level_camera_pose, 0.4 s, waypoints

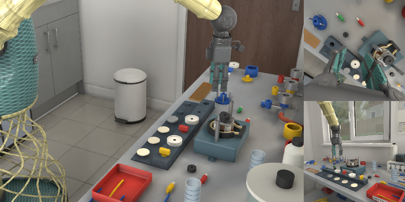R 240 579 1312, 1 100 0, 0 0 -100, 52. Camera 747, 0 45 90, 100 -1 0
R560645578501600500500500400052

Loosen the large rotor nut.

R561646549500600500462500408051
